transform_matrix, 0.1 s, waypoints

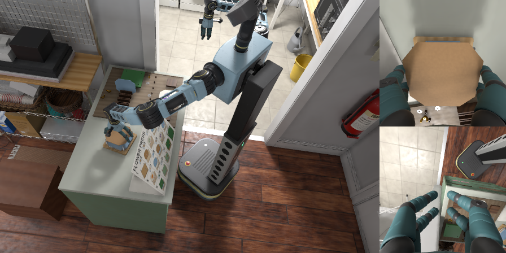R 418 -254 1146, 0 0 -100, -70 71 0, 16, tips 19 -16 131, 19 16 131, -19 16 131, -19 -16 131. L 384 526 901, 0 0 -100, 93 36 0, 112, tips 19 73 127, 19 -73 127, -19 -74 127, -19 73 127. Base. Camera -329 914 2142, 30 -47 -83, -76 -65 9
right matrix: -0.710 -0.704 -0.001 0.418 -0.704 0.710 0.001 -0.254 0.000 0.001 -1.000 1.146; gripper: 0.016; thumb: 0.019 -0.016 0.131; index: 0.019 0.016 0.131; middle: -0.019 0.016 0.131; ring: -0.019 -0.016 0.131
left matrix: -0.361 0.933 0.001 0.384 0.933 0.361 -0.002 0.526 -0.003 0.000 -1.000 0.901; gripper: 0.112; thumb: 0.019 0.073 0.127; index: 0.019 -0.073 0.127; middle: -0.019 -0.074 0.127; ring: -0.019 0.073 0.127
base: 0.000 0.000 0.000

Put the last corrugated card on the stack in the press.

right matrix: -0.713 -0.701 -0.004 0.418 -0.701 0.713 0.010 -0.254 -0.004 0.010 -1.000 1.146; gripper: 0.017; thumb: 0.019 -0.017 0.131
left matrix: -0.359 0.933 0.002 0.384 0.933 0.359 -0.005 0.528 -0.006 0.000 -1.000 0.894; thumb: 0.019 0.068 0.129; index: 0.019 -0.065 0.130; middle: -0.019 -0.066 0.130; ring: -0.019 0.065 0.130
base: 0.000 0.000 -0.001
